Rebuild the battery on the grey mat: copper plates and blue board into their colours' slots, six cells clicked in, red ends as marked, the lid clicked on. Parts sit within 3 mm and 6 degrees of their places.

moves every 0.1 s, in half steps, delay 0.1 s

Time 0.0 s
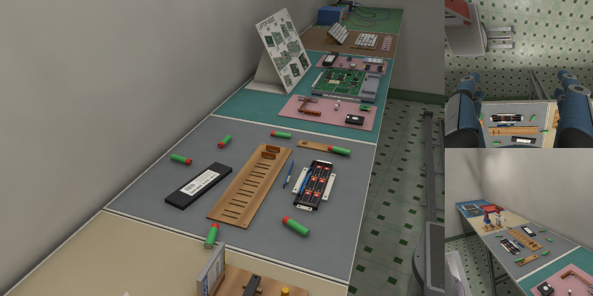C529 R641579389500600500458500409126t518426647i518574647m482574647r482426647e674457455

hold
R490500502t500504500i500496500m500496500r500504500
R476502504t500507500i500493500m500493500r500507500
R456502507t500510500i500490500m500490500r500510500
R440504509t500510500i500490500m500490500r500510500
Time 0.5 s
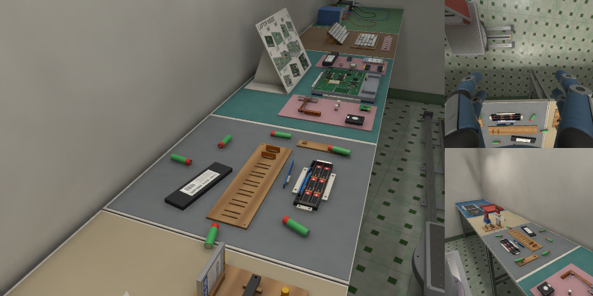C529 R637580390500600500458500409120t518432647i518568647m482568647r482432647e672457455

R420504517t500509500i500490500m500490500r500510500
R405504522t500506500i500490500m500490500r500510500
R396504531t500505500i500489500m500489500r500511500
R395506535t500505500i500489500m500489500r500511500
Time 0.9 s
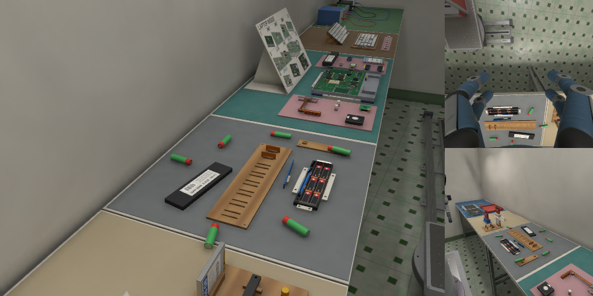C529 R619580394500600500458500409097t518443647i518555647m482555647r482445647e664461456

R397504541t500507500i500489500m500489500r500511500
R400506546t500508500i500489500m500489500r500511500
R402504552500498502500t500508500i500489500m500489500r500511500
R405504557t500508500i500489500m500489500r500511500
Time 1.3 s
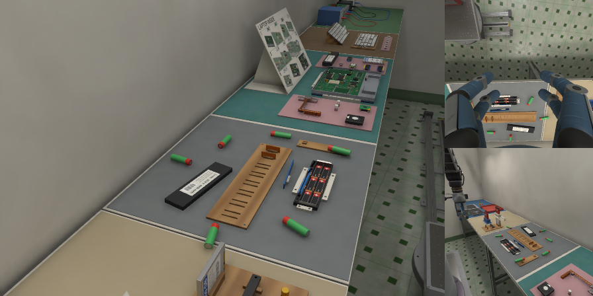C529 R598582403500600500458500409075t518451647i518542647m482542647r482458647e652466461

R408502561t500508500i500488500m500488500r500512500
R411504564500500500500t500508500i500488500m500488500r500512500
R415504569t500509500i500488500m500488500r500512500
R418502573t500510499i500494499m500494499r500506499
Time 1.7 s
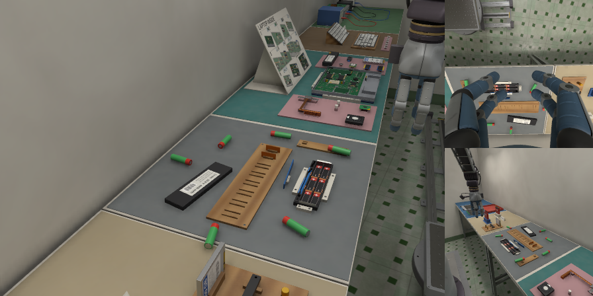C529 R578582416500600500458500409051t518461647i518528647m482528647r482472647e641470467

R420502576t500511500i500495500m500495500r500505500
R423504580t500511500i500498500m500498500r500502500
R429502584t500504499i500493498m500493498r500507498
R433502585t500515495i500476491m500476491r500524491
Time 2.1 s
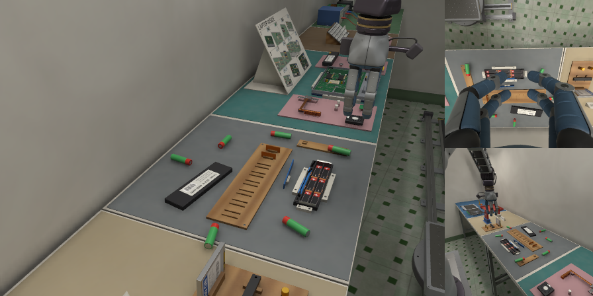C529 R561583433500600500458500409032t518474647i518522647m482522647r482478647e632473476

R437502591t500502500i500501500m500501500r500499500
R439502592t500506499i500496499m500496499r500504499
R446502594t500496502i500513504m500513504r500487504
R450502595500498500500
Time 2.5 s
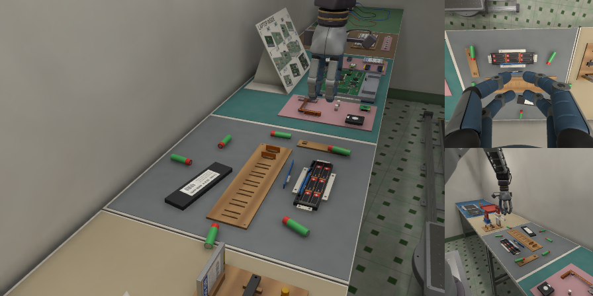C529 R548583453500600500458500409017t518481645i518514644m482514644r482486644e625476486

R454502601i500507502m500507502
R456502602t500499501
R462500603
R467500605
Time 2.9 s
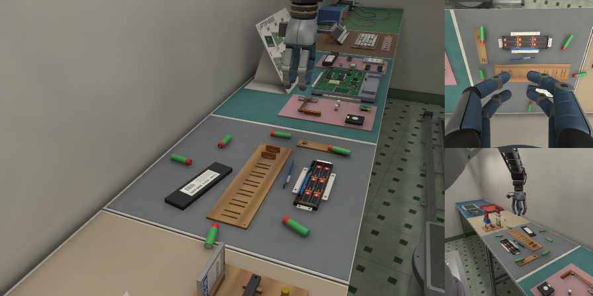C529 R538584475500600499459500409027t518478646i518521646m482521646r482478646e619478497

R473500598
R480500584
R487500563
R492500548
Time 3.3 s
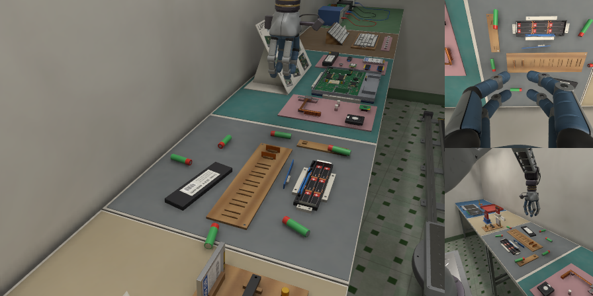C529 R533583494500600499459500409027t518478647i518521647m482521647r482478646e616478508

R495500528
hold
hold
R500500500
R500500502
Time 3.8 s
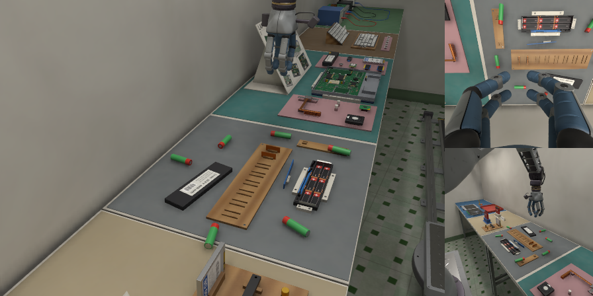C529 R532584499500600500459500409027t518478647i518521647m482521647r482478646e616478511

R501500504 B500502500
R503500505 B500503500
R504500507 B500505500
R505500513 B500506500
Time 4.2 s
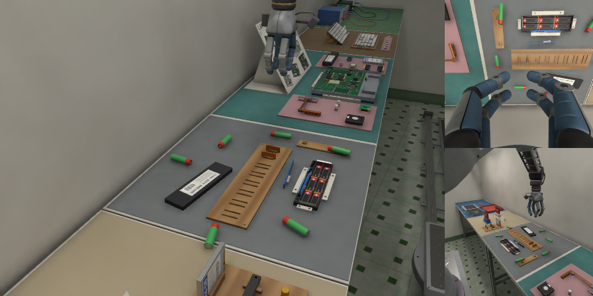C529 R532584499500600500459500409027t518478647i518521647m482521647r482478646e615478511

R506500515 B500508500
R508500516 B500509500
R509500518 B500511500
R510500522 B500512500
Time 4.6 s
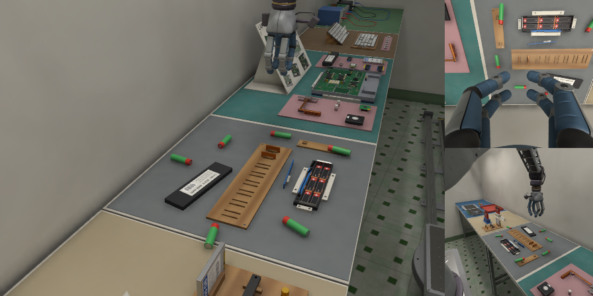C529 R532584500500600500459500409027t518478647i518521647m482521647r482478646e615476510

R510500524 B500513500
R513500526 B500514500
R513500528 B500515500
R513500528 B500515500
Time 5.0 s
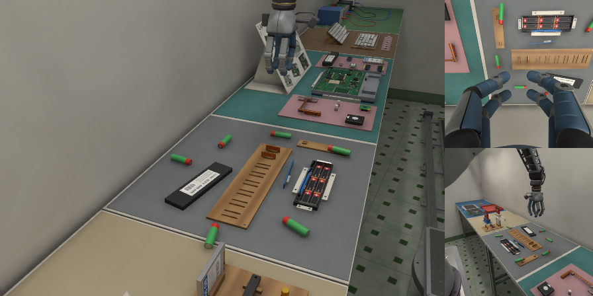C529 R532583500500600500459500409027t518478647i518521647m482521647r482478646e614474507

R512500530 B500515500
R514500531 B500516500
R514500531 B500517500
R514500530 B500517500
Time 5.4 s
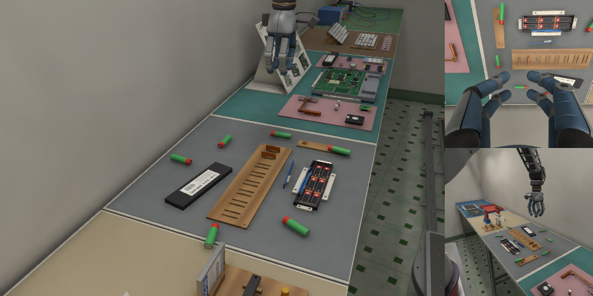C529 R532584500500600500459500409027t518478647i518521647m482521647r482478646e612471505

R514500531 B499517500
R514500531 B499517499
R514498529 B500516499
R512502530 B501515500
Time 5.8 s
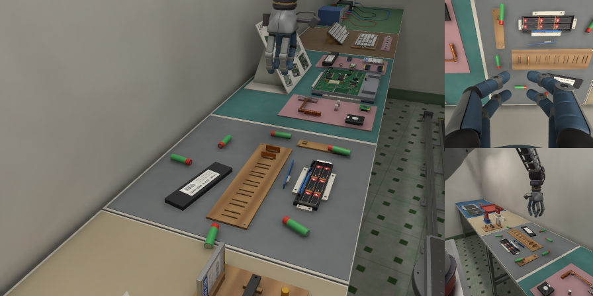C529 R532583500500600500459500409027t518478647i518521647m482521647r482478646e611468501

R513500528 B500515500
R511502526 B499515500
R512498524 B500514500
R508500523 B500512500
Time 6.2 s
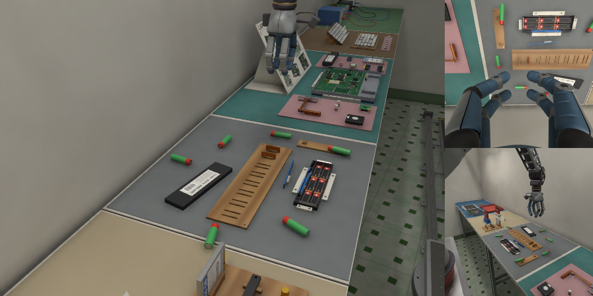C529 R532584500500600500459500409027t518478647i518521647m482521647r482478646e610467499

R509500520 B500511500
R509500518 B500510500
R506502515 B500508500
R507498513 B500507500
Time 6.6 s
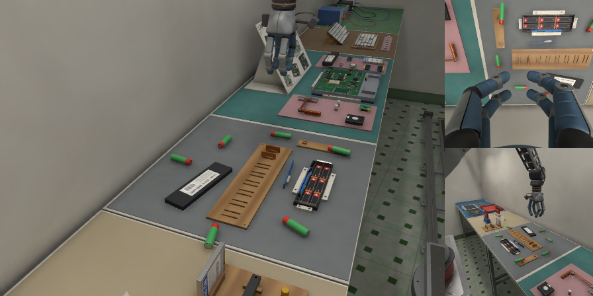C529 R532584500500600500459500409027t518478647i518521647m482521647r482478646e609465497

R505500511 B500505500
R504500507 B500504500
B500502500
hold
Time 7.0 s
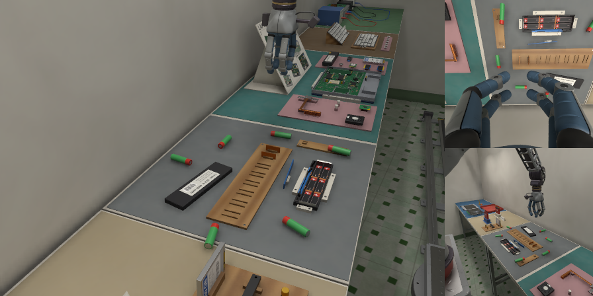C529 R532584501500600500459500409027t518478647i518521647m482521647r482478646e608465496

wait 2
R500500500
R498504501
R495512503e493506504
R495522503e486510508
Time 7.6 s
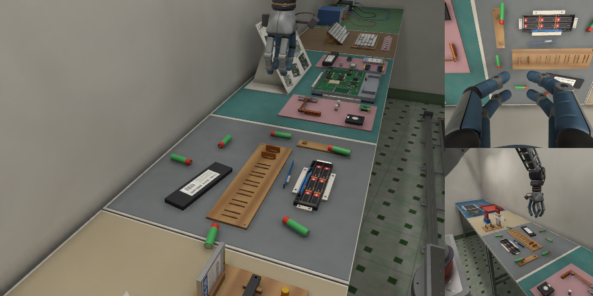C529 R532584500500600500459500409027t518478647i518521647m482521647r482478646e608465496

R495534503e480514509
R496542501e478518510
R498550501e475524508
R498548501e479524507
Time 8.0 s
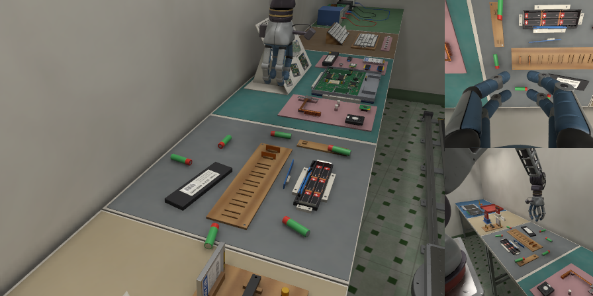C529 R530592501500600500459500409027t518478647i518521647m482521647r482478646e604468498

R500534500e486518508
R500540500e484522508
R502544499e483526506
R501542498e485526506
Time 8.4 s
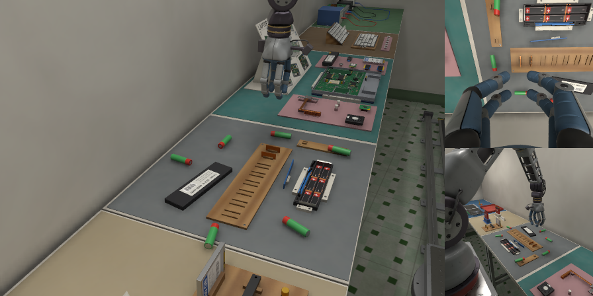C529 R530602501500600500459500409027t518478647i518521647m482521647r482478646e600473499

R502542499e485526506
R502540499e487526505
R502538499e487526505
R500538500e489526505
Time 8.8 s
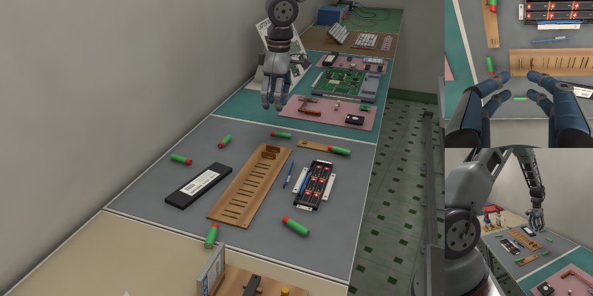C529 R531611501500600500459500409027t518478647i518521647m482521647r482478646e597479500

R502536499e491526504
R502538499e491528504
R504540499e491530504
R502540499e491530504
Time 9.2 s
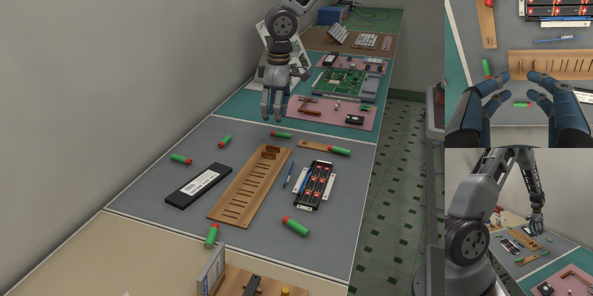C529 R531619501500600500459500409027t518478647i518521647m482521647r482478646e594485502

R502540499e491532504
R502542499e491532504
R503542497e492532502
R503534497e497530503
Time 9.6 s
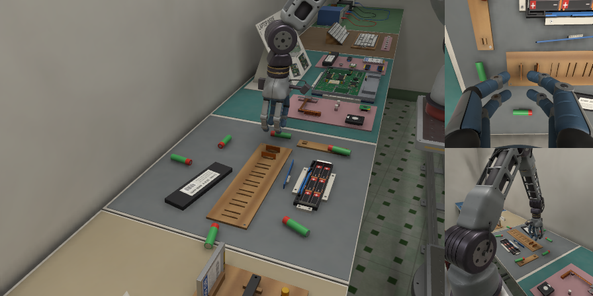C529 R531628501500600500459500409027t518478647i518521647m482521647r482478646e592491502

R504524499e503524503
R502514499
R502504499
hold
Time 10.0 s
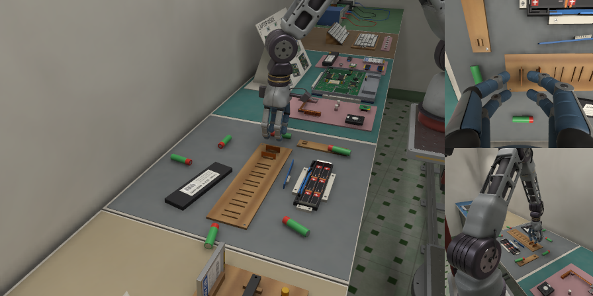C529 R532632500500600500459500409027t518478647i518521647m482521647r482478646e592496503

hold
R500502500
hold
E502509
E509532
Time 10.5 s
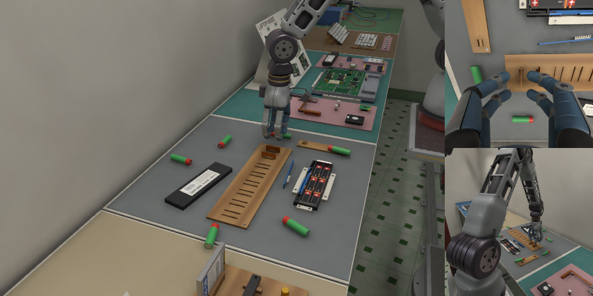C529 R532632500500600500459500409027t518478647i518521647m482521647r482478646e592496503

E517565
E525593
E528606
E527599
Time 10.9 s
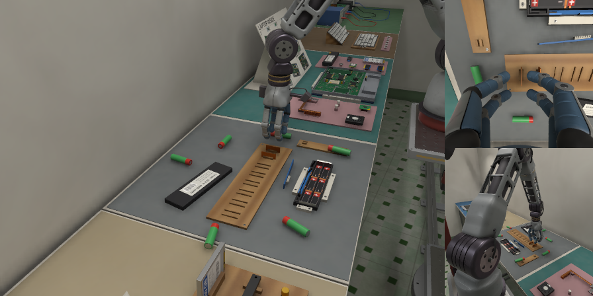C529 R532632500500600500459500409027t518478647i518521647m482521647r482478646e592496503

E519572
hold
hold
hold
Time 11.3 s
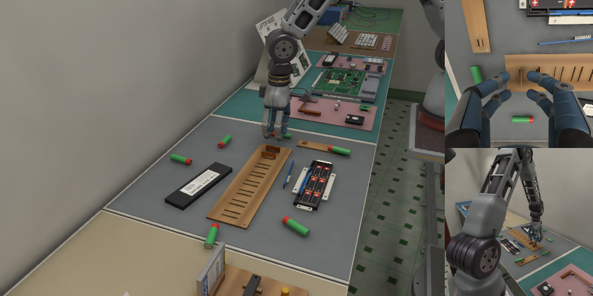C529 R532632500500600500459500409027t518478647i518521647m482521647r482478646e592496503

hold
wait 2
R498502500t500501500
R494506497t500504500i500496500m500496500r500503500
R489514493t500505500i500495500m500495500r500505500
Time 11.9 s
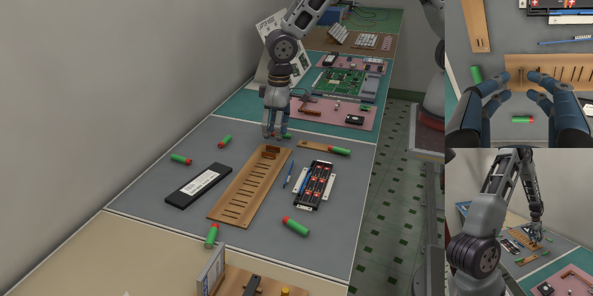C529 R532633500500600500459500409027t518479647i518521647m482521647r482478646e592496503

R493526495t500505500i500495500m500495500
R498536498t500505500i500495500m500495500r500505500
R500536500i500496500m500496500r500505500
R500534500t500503499i500495499m500495499r500505499
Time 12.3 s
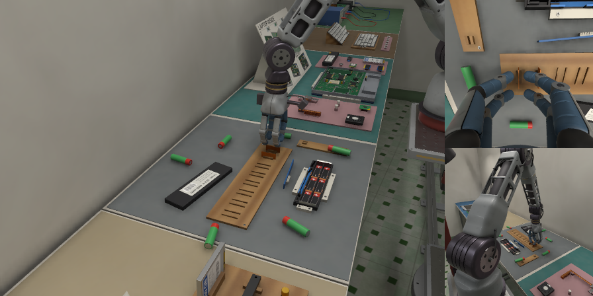C529 R531639499500600500459500409014t518485647i518516647m482516647r482484646e588500502

R500522500t500501500i500499500m500499500r500501500
R500512500r500501500
R500504500
hold
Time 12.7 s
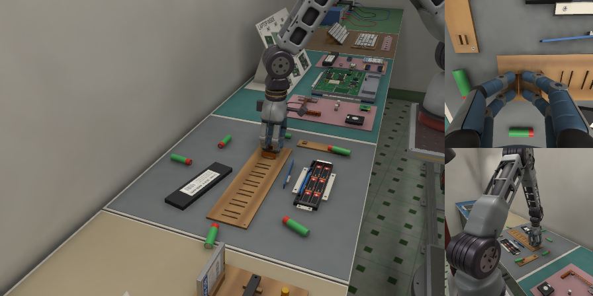C529 R531643499500600500459500409011t518487647i518513646m482513646r482486646e585502502

Rt500502500i500499500m500499500
Rt500505500i500495500m500495500r500504500
Rt500505500
Rt500505500i500495500m500495500r500504500
Rt500505500i500495500m500495500r500504500
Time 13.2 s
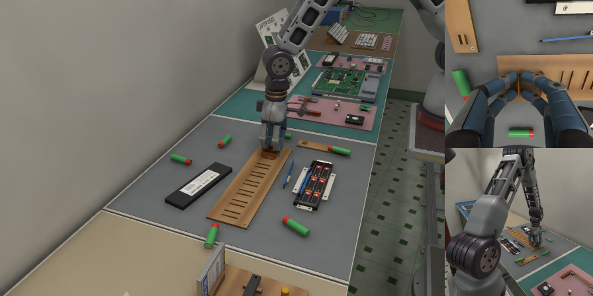C529 R531643499500600500459500409003t518491647i518510647m482510647r482489646e585503502

Ri500495500m500495500r500504500
Rt500500499i500499500r500505500
Rt500504498i500495498m500496498r500503499
Rt500509496i500489495m500490495r500509496
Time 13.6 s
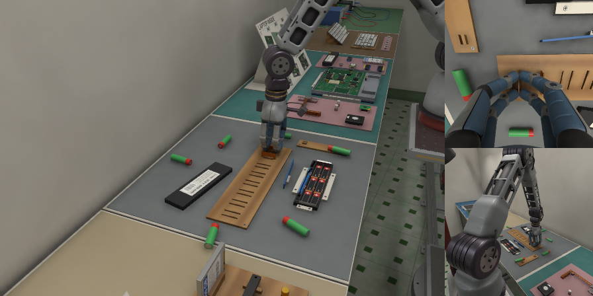C529 R531643499500600500459500409000t518493647i518508647m482507647r482492647e585502502

Rt500513494i500483491m500484491r500515492
Rt500513494i500483491m500484491
Rr500515492
Rm500485492
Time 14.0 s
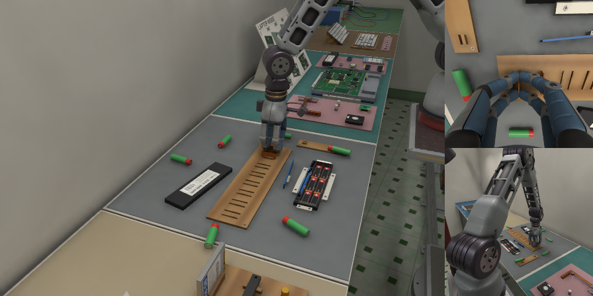C529 R531643499500600500459500409000t518494647i518507646m482506646r482493646e585503502

hold
hold
R500486500
R502472498
R513466487
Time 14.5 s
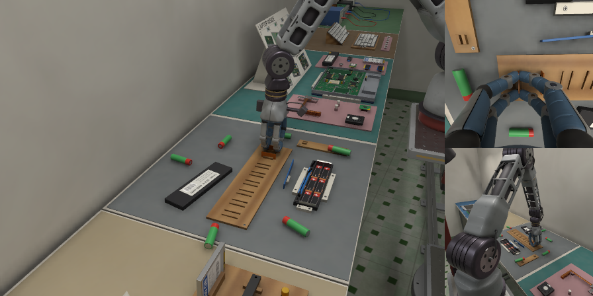C529 R531642499500600500459500409000t518494647i518507646m482506646r482494646e586502502

R527470469
R549480443
R565492421
R578500410
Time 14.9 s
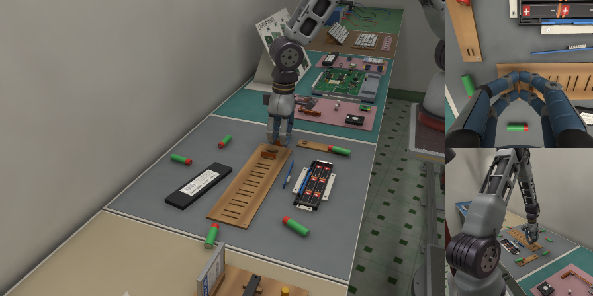C529 R536636493500600500459500409000t518494647i518507646m482506646r482494646e592496498

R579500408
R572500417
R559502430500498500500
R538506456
